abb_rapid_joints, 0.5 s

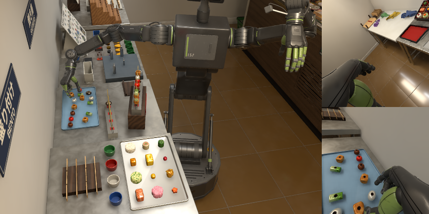R joints 114 128 -125 60 132 -56 -47, 118 -704 60, 21 36 -91, 86 -51 0, 36, tips 15 11 125, 15 82 126, 6 44 74, -9 40 66, -22 39 60. L joints 132 51 -87 85 92 -97 34, 481 289 553, 0 0 -100, -100 0 0, 96, tips 15 12 123, 21 -106 124, 4 -106 125, -13 -107 122, -28 -104 102. Torso joints 465. Base. Camera 1566 -160 1161, -78 -2 -63, -5 100 3
T_ROB_R: MoveAbsJ [113.6,128.3,-125.0,59.6,132.0,-55.7,-47.4], vmax, fine, tool0;
T_ROB_R: g_MoveTo 36.4;
T_ROB_R: Set_thumb [14.9,11.3,124.6];
T_ROB_R: Set_index [15.0,82.0,125.5];
T_ROB_R: Set_middle [6.4,43.5,74.2];
T_ROB_R: Set_ring [-9.5,39.9,65.8];
T_ROB_R: Set_little [-21.6,39.0,59.8];
T_ROB_L: MoveAbsJ [131.7,51.0,-86.6,85.2,92.5,-97.3,34.5], vmax, fine, tool0;
T_ROB_L: g_MoveTo 96.0;
T_ROB_L: Set_thumb [15.1,12.0,123.1];
T_ROB_L: Set_index [21.1,-105.7,124.2];
T_ROB_L: Set_middle [4.0,-106.2,125.3];
T_ROB_L: Set_ring [-12.5,-106.9,121.5];
T_ROB_L: Set_little [-28.1,-104.4,102.2];
Set_torso [464.9];
Set_base [0.0,0.0,0.0];

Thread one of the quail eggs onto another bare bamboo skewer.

T_ROB_R: MoveAbsJ [123.2,126.1,-132.5,51.6,131.5,-56.9,-51.9], vmax, fine, tool0;
T_ROB_R: g_MoveTo 25.2;
T_ROB_R: Set_thumb [15.0,18.4,124.6];
T_ROB_R: Set_index [15.0,72.6,125.6];
T_ROB_R: Set_middle [6.4,43.5,74.3];
T_ROB_R: Set_ring [-9.5,39.8,65.4];
T_ROB_R: Set_little [-21.0,38.8,59.4];
Set_base [0.1,-0.1,0.0];
